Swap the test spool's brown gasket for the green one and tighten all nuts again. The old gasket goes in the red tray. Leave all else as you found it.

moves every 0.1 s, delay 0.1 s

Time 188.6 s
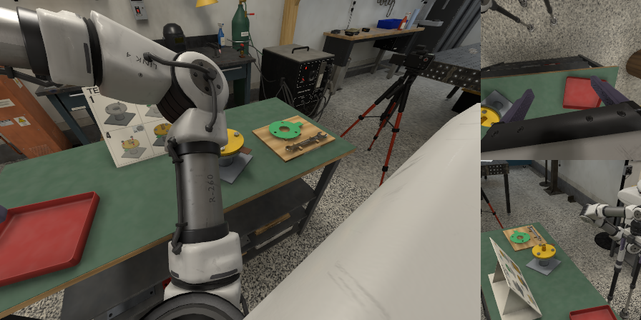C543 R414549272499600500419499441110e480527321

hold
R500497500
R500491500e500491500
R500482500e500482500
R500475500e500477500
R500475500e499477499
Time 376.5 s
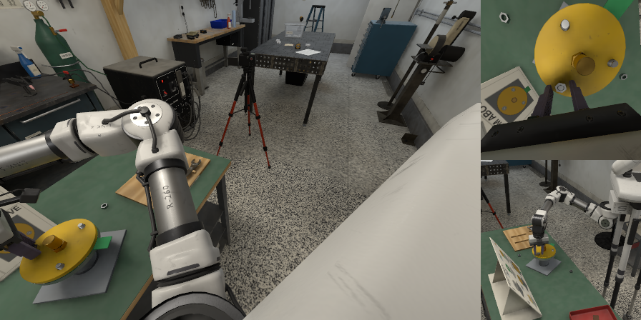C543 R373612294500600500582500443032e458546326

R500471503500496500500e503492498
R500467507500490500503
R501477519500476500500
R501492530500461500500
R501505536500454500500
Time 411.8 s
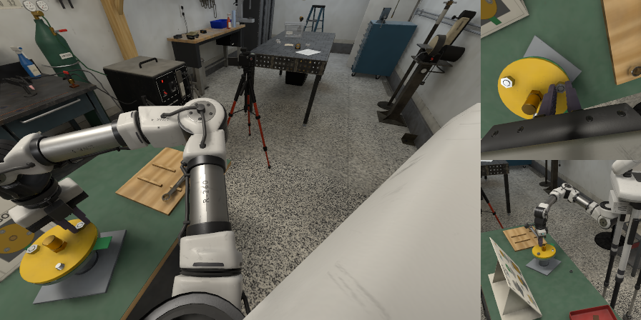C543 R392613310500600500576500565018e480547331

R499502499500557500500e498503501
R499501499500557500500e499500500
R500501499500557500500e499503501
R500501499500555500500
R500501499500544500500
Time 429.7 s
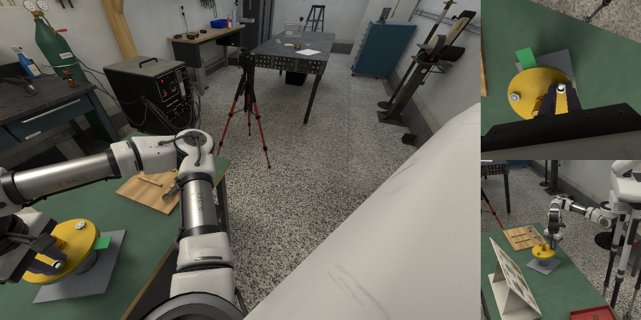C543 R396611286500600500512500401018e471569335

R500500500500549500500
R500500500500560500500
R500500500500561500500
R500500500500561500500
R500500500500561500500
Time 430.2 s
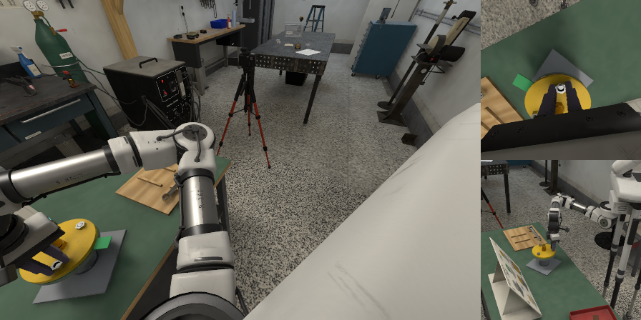C543 R396611286500600500423500437018e472562334

R500500500500561500500
R500500500500561500500
R500500500500561500500
R500500500501561500500
R500500500501561499500
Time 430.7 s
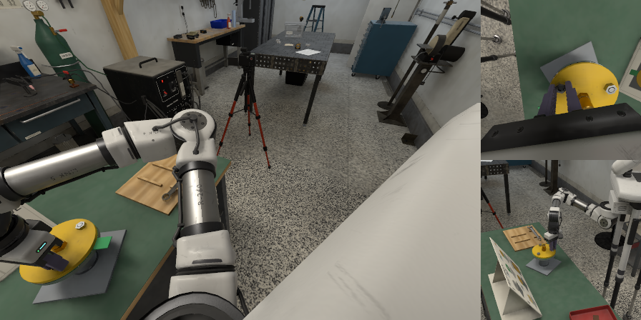C543 R396611286500600500405500531018e474552332

R500500500500561500500
R500500500500562500500e501496499
R500500500500561500500e500502501
R500500500500561500500e500502501
R500500500501561500500e499501500
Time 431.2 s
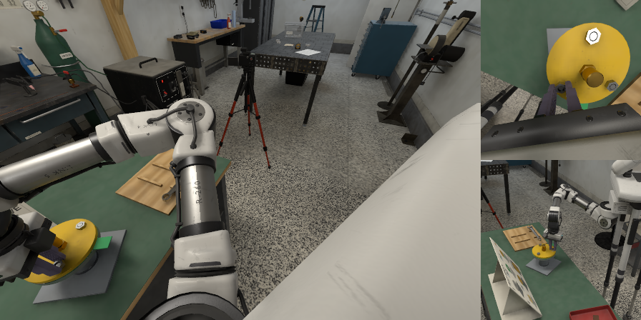C543 R396612286500600500497500600018e475549331

R500500499501561500500e499498499
R500500499500561500500e500502501
R500500499500561500500e500499500
R500500499500561500500e500499500
R500500499500561500500e500499500
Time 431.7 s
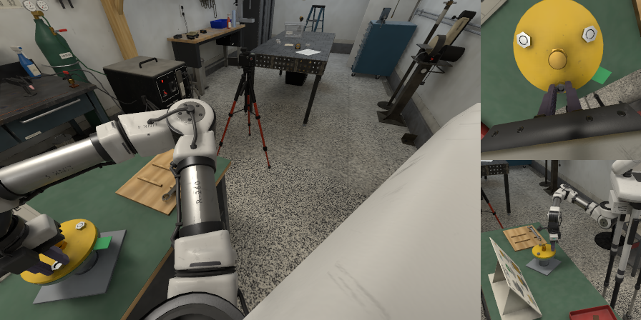C543 R396612286500600500583500556018e475548331

R500500499500561500500e500498499
R500500499500561500500e499502500
R500500499500557500510
R500500499500537500500
Re499498499
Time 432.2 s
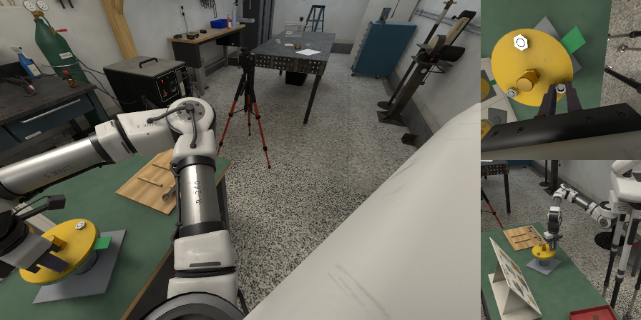C543 R396612286500600500590500456018e475546330

hold
hold
hold
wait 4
R500500501
hold
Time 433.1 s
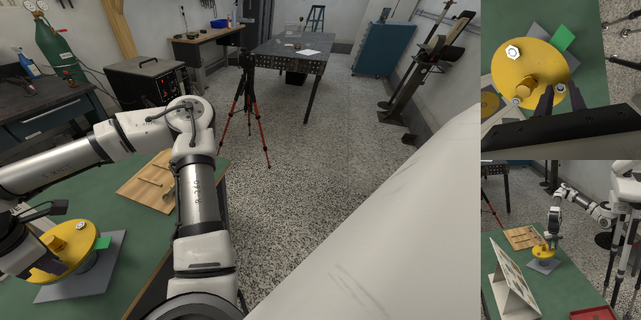C543 R396612286500600500588500452028e475547330

hold
hold
R500500500500476500500
R500500500500452500500
R500501500500441500500
R500501500500440500500
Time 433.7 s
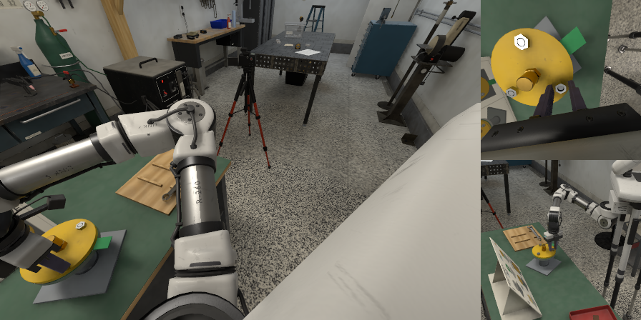C543 R396612286500600500600500505028e474552332

R500500500500440500500e497521505
R500499500500440500500
R500500500500440500500
R500500501500440500500
R500501500500440500500
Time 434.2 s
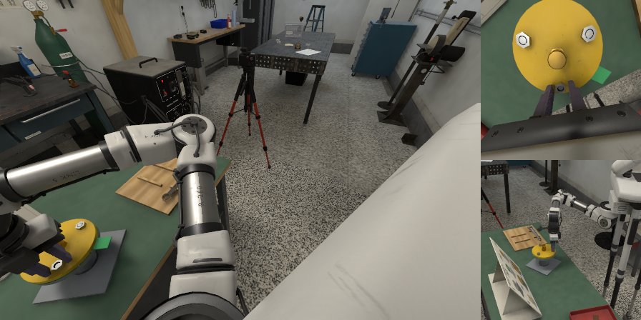C543 R396612286499600500551500586028e473561334

R500500500500441500500
R500500500500441500500
R500500500500440500500
R500500500500440499500e499499500
R500500500500440500500
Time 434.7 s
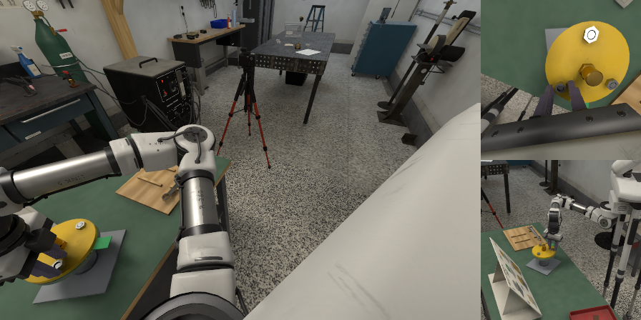C543 R396612286500600500439500579028e472566334

R500500500500440500500
R500501500500440500500e502496500
R500500500500440500500e501493499
R500499500500440500500
R500500500499440499500e498508501
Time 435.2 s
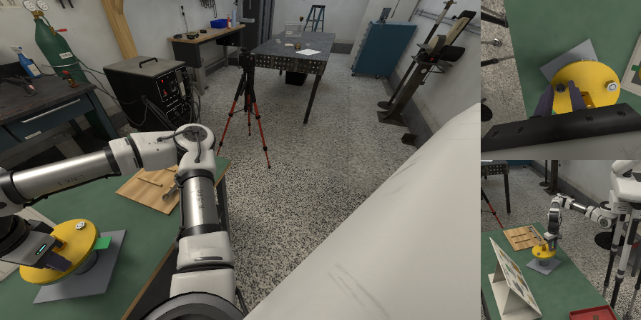C543 R396612286499600500400500493028e472566335

R500501500500440499500e500493499
R500500500500440500500
R500499500500440500500
R500500500499441500500e501499500
R500501500500445500488e502491499
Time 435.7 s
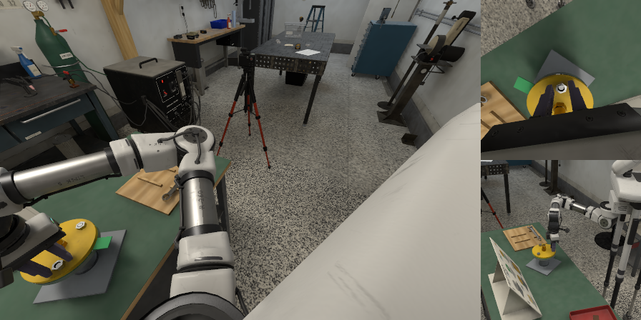C543 R396612286500600500460500408028e471566335

R500500500500464500500
hold
R500500500500498500500
hold
hold
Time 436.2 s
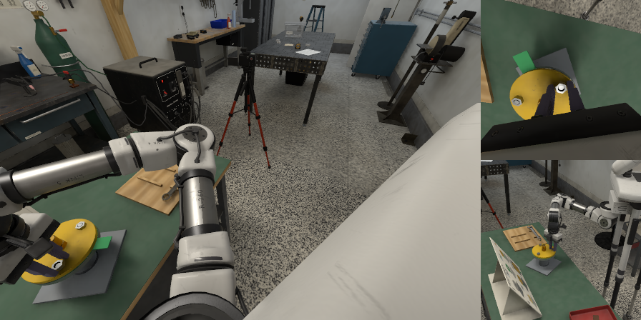C543 R396612286500600500502500400018e472565334

hold
R500500501500500500497
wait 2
R500500501500525500500
R500500501500550500500
R500500500501561500500
R500500500501561500500
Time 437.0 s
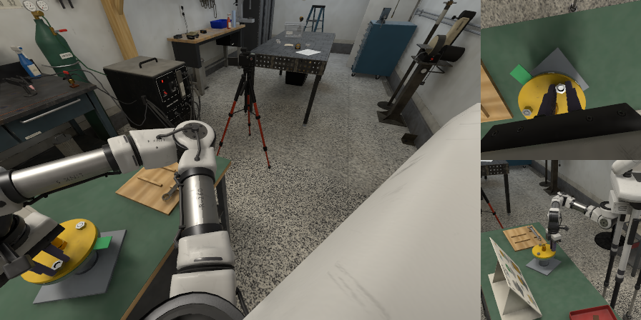C543 R396612286500600500448500414018e472561334

R500500500500561500500
R500500501500561500500
R500500500500562500500
R500500500500562500500
R500500500500561500500
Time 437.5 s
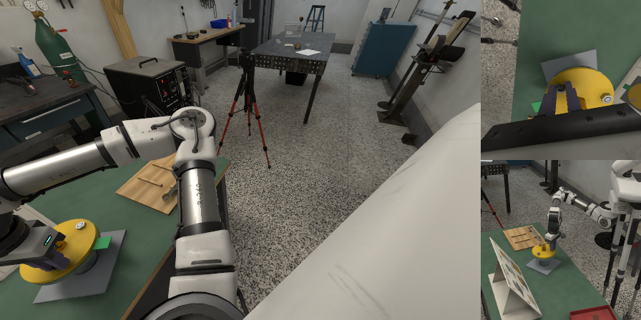C543 R396612286500600500402500520018e474552332

R500500500501561500500e501484495
R500500500501561500500e500496499
R500500500500561500500
R500500500500561500500e500503501
R500500500501561500500e500502501
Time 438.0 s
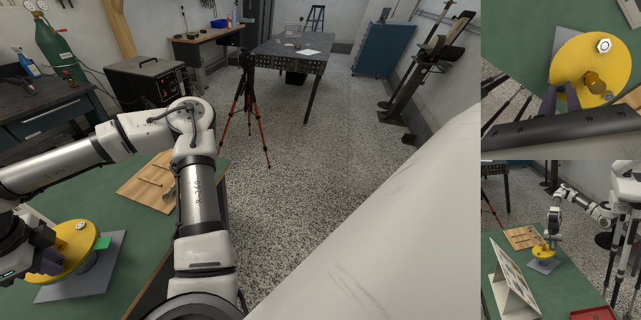C543 R396612286500600500464500593018e475548331

R500500500500561500500e499504501
R500500500500561500500e500499500
R500500500500561500500e500500500
R500500500501561500500e499501500
R500500500501561500500
